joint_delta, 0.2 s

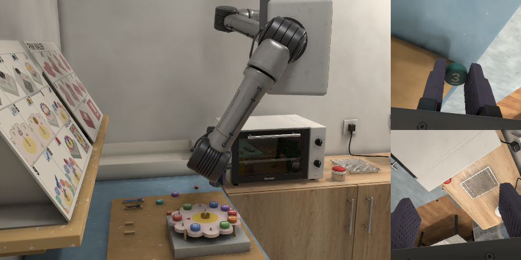R joints 108 31 72 121 72 89 26, 48 -623 488, 0 0 -100, 0 -100 0, 94. L joints 29 16 -84 106 30 -93 36, 270 -17 46, 0 0 -100, -74 -67 0, 25. Torso joints 493. Base. Camera -22 1325 542, 26 -94 -21, -96 -27 -1

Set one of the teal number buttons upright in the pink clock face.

L469568544571491480582491 B500500500
